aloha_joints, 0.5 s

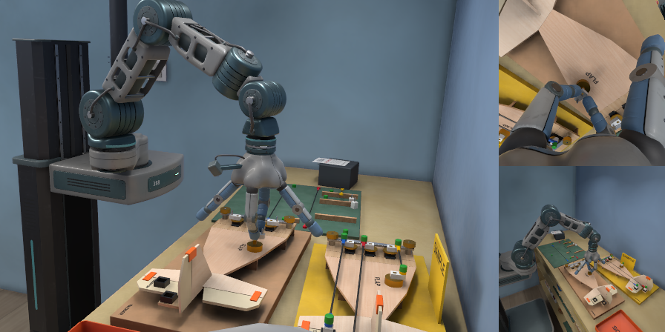R joints 63 -50 31 95 0 54 -107, 543 -240 895, 0 0 -100, -7 100 0, 11, tips 0 -15 158, 120 0 141, 0 15 158, -121 0 141. Torso joints 577. Base. Camera 848 -1126 1254, -34 91 -24, 93 35 4
[1.102, -0.880, 0.537, 1.657, 0.000, 0.947, -1.865, 0.07, 0.000, -0.015, 0.158, 0.120, 0.000, 0.141, 0.000, 0.015, 0.158, -0.121, 0.000, 0.141, 0.577, 0.000, 0.000, 0.000]

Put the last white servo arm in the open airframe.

[1.102, -0.882, 0.560, 1.671, 0.000, 0.911, -1.860, 0.04, 0.000, -0.013, 0.157, 0.120, 0.000, 0.141, 0.000, 0.012, 0.156, -0.121, 0.000, 0.141, 0.577, 0.000, 0.000, 0.001]
